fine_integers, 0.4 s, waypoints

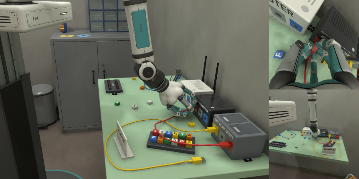R 679 120 35, 66 29 -69, 18 -96 -24, 14, tips 0 -15 145, 21 -6 145, 8 12 145, -10 12 145, -15 -4 145. Base. Camera 659 -753 472, -20 90 -39, 97 23 1
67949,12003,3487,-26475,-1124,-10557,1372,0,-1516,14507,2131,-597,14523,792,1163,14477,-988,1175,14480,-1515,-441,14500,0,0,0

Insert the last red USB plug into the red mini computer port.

68004,11957,4083,-25908,-1163,-11493,58,0,-522,13920,454,-114,13629,-94,-42,13578,86,24,13599,-8,-41,13602,14,6,2
